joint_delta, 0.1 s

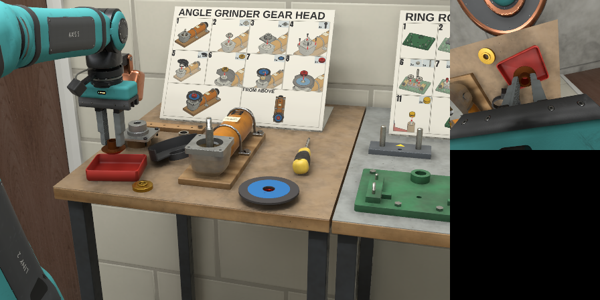R joints 9 -24 124 0 80 6, 401 -54 76, 0 0 -100, 26 96 0, 23. Camera -780 -347 532, 92 5 -38, 4 -100 -3

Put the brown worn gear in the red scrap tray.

R501504534500461499477
